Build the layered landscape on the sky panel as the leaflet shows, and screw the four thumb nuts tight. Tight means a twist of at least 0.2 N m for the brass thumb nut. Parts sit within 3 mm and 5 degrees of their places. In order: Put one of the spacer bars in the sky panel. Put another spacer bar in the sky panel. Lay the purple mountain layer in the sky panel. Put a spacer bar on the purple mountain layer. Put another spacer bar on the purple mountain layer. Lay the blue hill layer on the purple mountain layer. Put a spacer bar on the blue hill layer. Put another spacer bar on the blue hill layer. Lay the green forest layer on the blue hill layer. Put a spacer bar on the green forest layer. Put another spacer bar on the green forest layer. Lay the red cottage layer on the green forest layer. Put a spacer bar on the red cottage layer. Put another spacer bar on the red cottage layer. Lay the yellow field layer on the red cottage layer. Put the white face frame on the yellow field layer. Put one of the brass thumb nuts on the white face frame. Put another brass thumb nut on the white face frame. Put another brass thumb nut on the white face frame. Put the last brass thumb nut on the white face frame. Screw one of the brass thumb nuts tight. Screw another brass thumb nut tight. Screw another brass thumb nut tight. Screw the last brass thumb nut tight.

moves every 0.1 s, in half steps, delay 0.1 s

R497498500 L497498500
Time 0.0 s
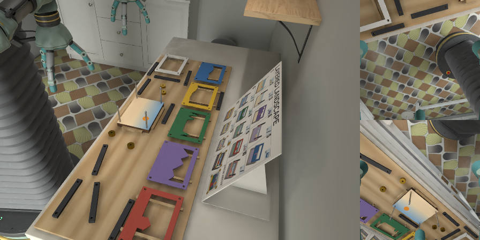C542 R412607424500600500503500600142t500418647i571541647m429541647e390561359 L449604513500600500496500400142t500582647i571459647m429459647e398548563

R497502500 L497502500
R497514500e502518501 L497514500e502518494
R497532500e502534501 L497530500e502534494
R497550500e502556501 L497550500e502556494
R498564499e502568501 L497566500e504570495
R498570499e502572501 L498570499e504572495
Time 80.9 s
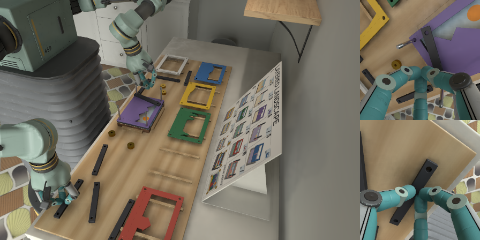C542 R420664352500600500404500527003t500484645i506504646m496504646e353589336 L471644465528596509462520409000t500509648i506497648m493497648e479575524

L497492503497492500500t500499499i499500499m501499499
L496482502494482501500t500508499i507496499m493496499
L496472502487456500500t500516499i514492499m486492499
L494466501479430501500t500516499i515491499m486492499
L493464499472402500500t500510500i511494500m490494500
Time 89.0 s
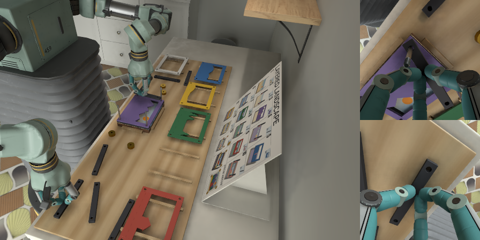C542 R420664352500600500404500527003t500484645i506504646m496504646e353589336 L465652463500600500554500584003t500516646i505496646m495497646e478604531

L496506499t500481489i477514481m523514482
L496512499t500480489i476514480m524514481
L497514500t500479488i475515479m524514480
L499516502i474515478m525515479
L499514502t500478487i474516477m526515478
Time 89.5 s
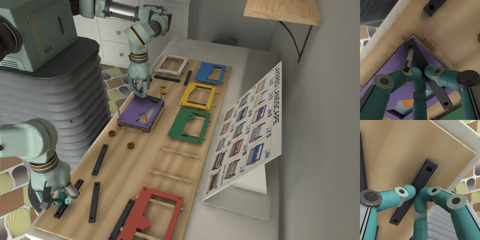C542 R420664352500600500404500527003t500484645i506504646m496504646e353589336 L464654462500600500554500584003t500516646i505497646m495497645e478606530

L499510502i473516476m527516477
L499506502t500477486i472517475m527516476
Lt500476485i472517474m528517474
Lt500475485i471517474
hold
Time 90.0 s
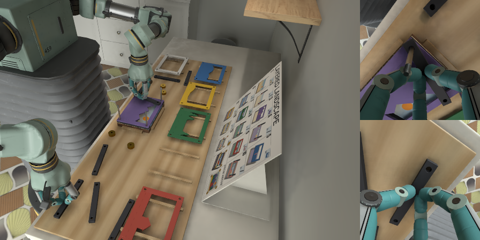C542 R420664352500600500404500527003t500484645i506504646m496504646e353589336 L464656462500600500554500584003t500516646i505497646m495497645e478607530

hold
L500496503
L500492503
L500488503
L499482502
L497478503
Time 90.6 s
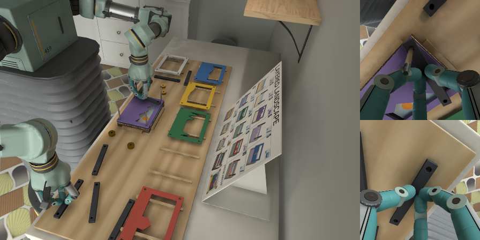C542 R420664352500600500404500527003t500484645i506504646m496504646e353589336 L465655462500600500554500584003t500516646i505497646m495497645e478606530

L497474503
L497474503
L499474502
hold
L499488502
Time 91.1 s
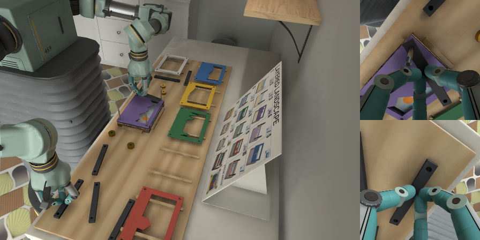C542 R420664352500600500404500527003t500484645i506504646m496504646e353589336 L464651462500600500554500584003t500516646i505497646m495497645e479603530

hold
hold
hold
L499490502
L499482502
L499470502
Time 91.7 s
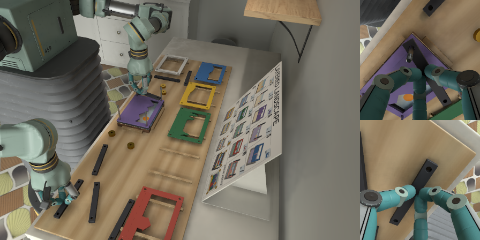C542 R420664352500600500404500527003t500484645i506504646m496504646e353589336 L464649462500600500554500584003t500516646i505497646m495497645e479602530

L497464503
L497460503
L497460503
L500462503
L500464503
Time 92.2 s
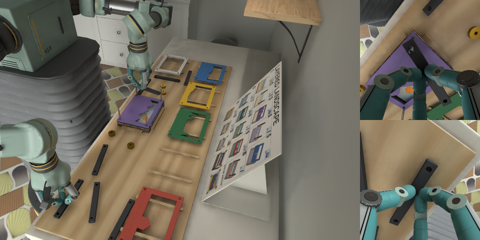C542 R420664352500600500404500527003t500484645i506504646m496504646e353589336 L464642462500600500554500584003t500516646i505497646m495497645e479598529

L499468502
L499474502500498500500
L501482506500488500500
L505488509500476500500
L506494512500466500500
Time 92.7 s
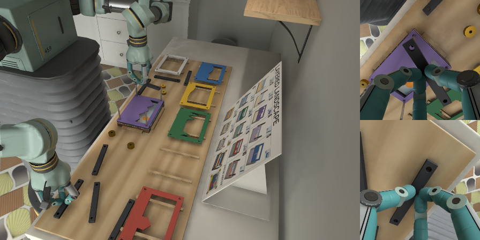C542 R420664352500600500404500527003t500484645i506504646m496504646e353589336 L465638463500600500551500586003t500516646i505497646m495497645e480595529

L507496513500462500500
L506498512500464500500
L504498511500472500500
L502498507500482500500
hold
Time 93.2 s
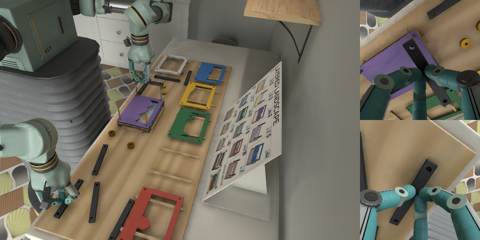C542 R420664352500600500404500527003t500484645i506504646m496504646e353589336 L466638464500600500531500595003t500516646i505497646m495497645e479596531

hold
hold
hold
L500500503500500503500
L500504503502500507500
L500506503502500510500
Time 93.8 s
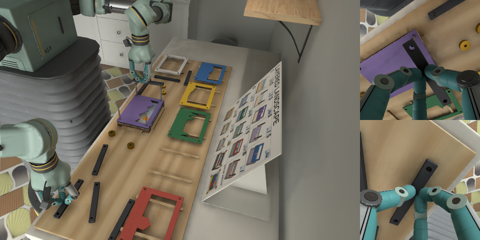C542 R420664352500600500404500527003t500484645i506504646m496504646e353589336 L466638464499600501530500595003t500516646i505497646m495497645e479596531

L500510503
L499510502
L499512502
L499510502
L499512502
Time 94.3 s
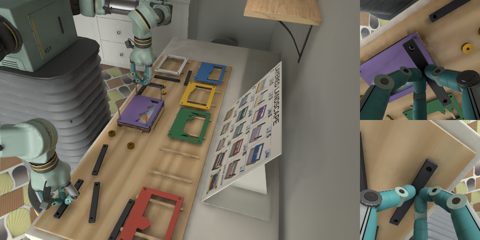C542 R420664352500600500404500527003t500484645i506504646m496504646e353589336 L466640464495600502530500595003t500516646i505497646m495497645e479598531

L499510502
L499512502
L499512502
L497512503
L499510504
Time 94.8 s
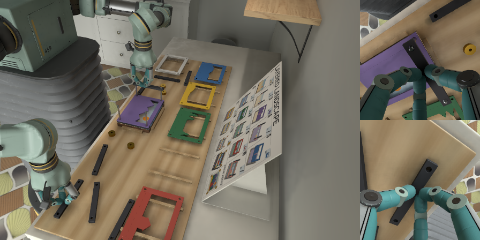C542 R420664352500600500404500527003t500484645i506504646m496504646e353589336 L466643464495600501530500595003t500516646i505497646m495497645e479600531

hold
hold
L499498502
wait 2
L499512502
L499528502
L499550502
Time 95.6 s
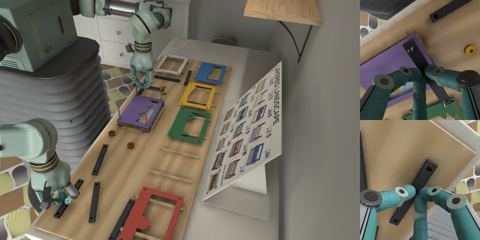C542 R420664352500600500404500527003t500484645i506504646m496504646e353589336 L466645464495600501530500595003t500516646i505497646m495497645e479602531

L497560503
L497556503
L497542503
hold
L499510502
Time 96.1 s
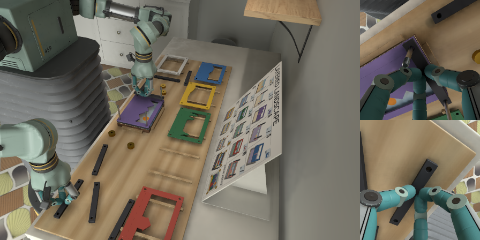C542 R420664352500600500404500527003t500484645i506504646m496504646e353589336 L466655464495600502530500595003t500516646i505497646m495497645e478608532

hold
hold
hold
R501484506500498500500 L499500502t500476486i472517475m528516475
R504470514500494500500 Lt500497499i491506493m509506493
R521452540500478500500 Lt500535507i534481508m465481508
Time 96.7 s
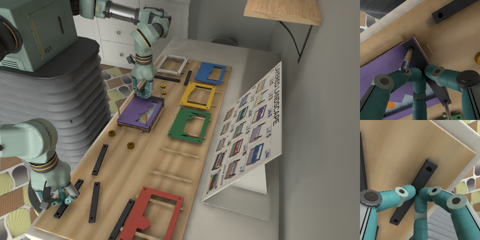C542 R420663352500600500404500527003t500484645i506504646m496504646e353589336 L466656464495600501530500595003t500516646i505497646m495497645e477609532

R539442570500458500500 Lt500566499i562465502m438464502
R558434606500438500500 Lt500569494i566461497m434461497
R572432630500422500500 L499498504t500539490i544474489m450471488
R582432646500414500500e646454520 L500484503t500512495m475485488
R584436653500408500500e660450534 L499462504t500503499m492496496
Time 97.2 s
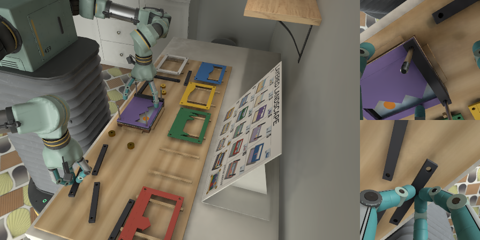C542 R429652368500600500400500494003t500484645i506504646m496504646e370584337 L466656464495600502530500595142t500587643i572458646m426457645e478609532

R585438656500406500500e667448548 L499428504500502500500m500500499
R583442658500406500500 L505402509500510500500m502501502
R585446659500406500500 L528398525497536500500m502501501e510422523
R585452659500406500500 L553416548497568500500
R582458653500410500500 L579446571494600501500
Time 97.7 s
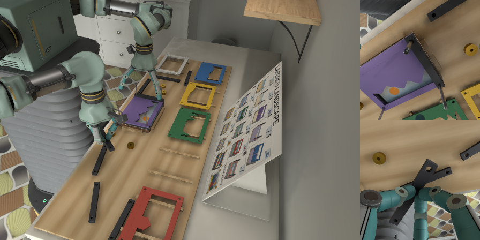C542 R446642397500600500422500437003t500484645i506504646m496504646e401574348 L469642466496600502538500592142t500589643i577455643m423456643e479597534

R579464644500416500500 L597472586494622501500
R567476624501428498500 L607494594494636501500
R553488602503440500500 L610508596494640498500
R536502570503458500500 L611520595494642498500
R522510543500474500500 L611526595494642498500
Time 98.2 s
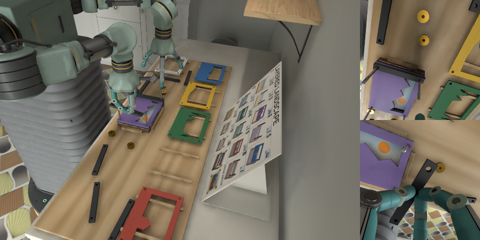C542 R460637422500600499463499407003t500484645i506504646m496504646e422569365 L488639482496600501593503536142t500589643i577455643m424456643e478586552

R509510520500486500500 L609532594496642499500
L609534594497640497500
R499502502501498498500 L608538592497638497500
L606540591495638496500
L604542591497636497500
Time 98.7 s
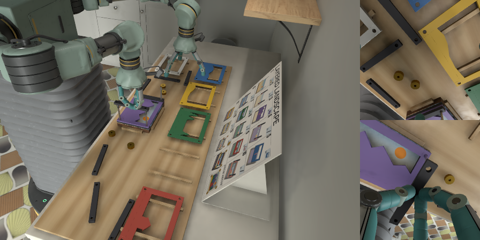C542 R462638426500600500471500404003t500484645i506504646m496504646e424570367 L509645499497600501585503447142t500589643i577455643m424456643e475583561

L602544590497634497500
L600544586498630496500
L597544584498624496500
L586542575498612496500
L574538565498598496500
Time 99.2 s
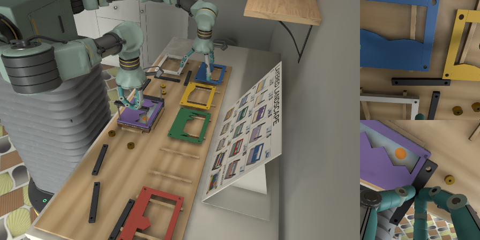C542 R462639426500600500471500404003t500484645i506504646m496504646e424570367 L529654516499600500516500401142t500589643i577455643m424456643e475585560

L555532550500576497500
L539524534500554497500
L521516519501534498500
hold
L502500504
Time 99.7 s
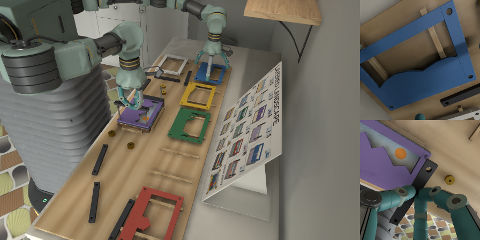C542 R462639426500600500471500404003t500484645i506504646m496504646e424570367 L539660524499600500473500404142t500589643i577455643m424456643e477588556

hold
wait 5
R495498496 L495496496
hold
hold
hold
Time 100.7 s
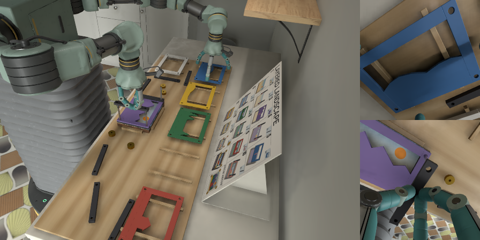C542 R462639425500600500471500404003t500484645i506504646m496504646e423570367 L539661524500600500471500404142t500589643i577455643m424456643e477588555

L496496499
R497498500
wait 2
R497500500 L496500499
R499504502 L495506496
R499506502 L495510496
R499508502 L495514496
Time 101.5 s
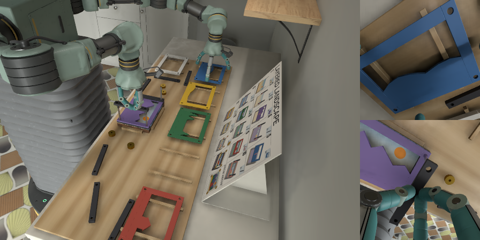C542 R462639425500600500471500404003t500484645i506504646m496504646e424570367 L539662524500600500471500404142t500589643i577455643m424456643e477588555

R497510500 L496514499
R497510500 L496514499
R498510499 L497510500
R498510499
R498510499
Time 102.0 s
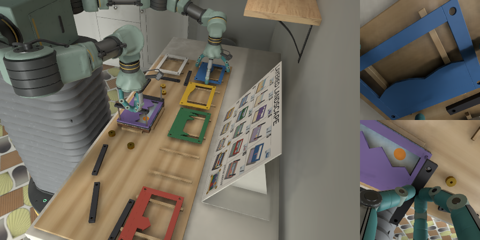C542 R462642426500600500471500404003t500484645i506504646m496504646e424572367 L539665524500600500471500404142t500589643i577455643m424456643e477590555

R496512499
R496512499
R496512499
R498508499
hold
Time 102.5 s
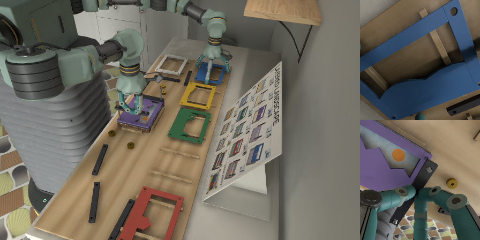C542 R462644425500600500471500404003t500484645i506504646m496504646e424573367 L539665524500600500471500404142t500589643i577455643m424456643e477590555

hold
hold
R497500500 Lt500498500
R497514500t500518490i475485479m525484478 L496498499t500490504i492505504m507504504
R497530500t500515492i479487483m522486482 Lt500488503i490506504m510506503
R496548499t500513494i481489486m520487485 Lm509506503
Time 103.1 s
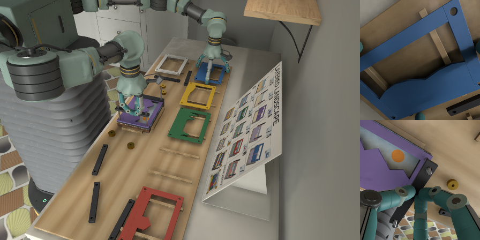C542 R462646426500600500471500404003t500484645i506504646m496504646e425575367 L539665524500600500471500404142t500580646i571459645m429459646e477590555

R498558499t500511495i483490488m518489487 Li493504501m506504501
R497554497t500510495i484491489m517490488 Lt500507498i494503502m505502502
R497542500t500510495i485492490m516491489 Lt500502500i488506504m512505504
R497524500i486492490m515491489 Lt500495502i482509505m518509505
Rt500509496i486493491m514492490 Lt500493503i482509505
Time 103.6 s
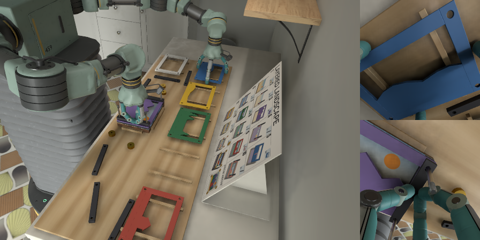C542 R462656425500600500471500404003t500483645i506503646m495503646e426581367 L539665524500600500471500404141t500580646i568463646m432463647e477590555

Ri487493491
Rm514492491 Lm518507504
Ri487493492 Li482506504m518506504
Rt500508496m513492491
Ri488494492 L496496499i482505504
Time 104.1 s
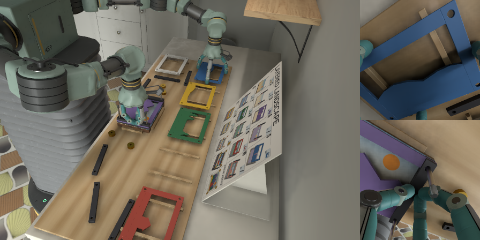C542 R462656425500600500471500404003t500483646i506503646m495503646e426581367 L539665524500600500471500404139t500580647i568465647m432464647e477590555

R497500500t500504498i494497495m506496495 L494484498
R497502500t500497500i506504499m493504499 L489466491
Rt500493501i514509501m484509500 L470442470
Rt500491502i514509502m484509502 L444422445
Rt500490503m489506502 L417416415
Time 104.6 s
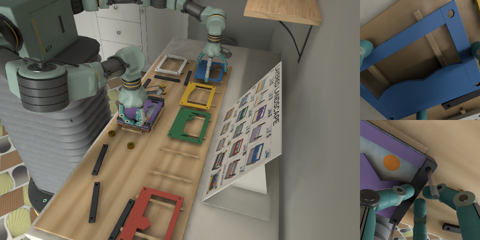C542 R462656426500600500471500404024t500479646i517510646m483510646e426581367 L536658521500600500471500404139t500580647i568464647m432464647e476586557

R497498497t500493502 L397418396
R498484499t500499500m498501500 L384428380
R497468495500504500500t500502500 L377434375
R484452479500520500500 L375442371i482504504
R466446457500542500500t500501500 L375446371m519505504
